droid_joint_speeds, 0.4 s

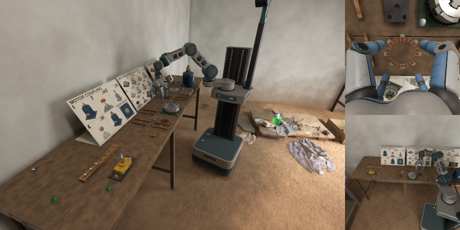R joints 56 -14 39 82 0 60 -14, 490 -446 66, 0 0 -100, 87 -48 0, 114, tips 0 -66 157, 66 0 157, 0 66 158, -66 0 157. Torso joints 567. Base. Camera 1525 419 617, -72 -50 -49, -57 82 -1

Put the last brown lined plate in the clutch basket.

[0.00, 0.00, 0.04, 0.04, 0.00, -0.08, 0.00, 0.29, 0.000, 0.000, 0.000, 0.000, 0.000, 0.000, 0.000, 0.000, 0.000, 0.000, 0.000, 0.000, 0.000, 0.000, 0.000, 0.000]
